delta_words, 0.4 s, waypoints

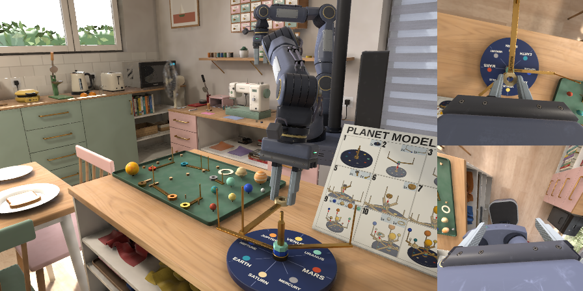R 207 69 1635, 0 100 0, 46 0 89, 110. L 129 307 624, -13 98 -15, -77 0 64, 29. Base. Camera 1317, -1 29 96, 100 3 0

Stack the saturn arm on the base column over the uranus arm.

R right 0 tipaway 0 L down 47 away 1 tipaway 0 close 29 B500500500
